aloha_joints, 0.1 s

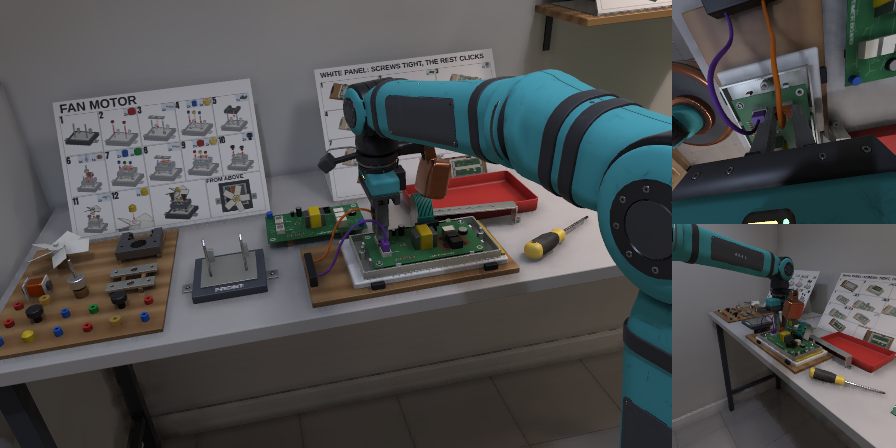R joints -26 3 99 0 78 103, 626 271 73, 0 0 -100, 97 23 0, 23. Camera -210 266 566, 86 9 -50, 5 -100 -8
[-0.448, 0.057, 1.727, -0.001, 1.355, 1.792, 0.21]

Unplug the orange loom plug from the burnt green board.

[-0.449, 0.056, 1.714, -0.001, 1.369, 1.793, 0.00]
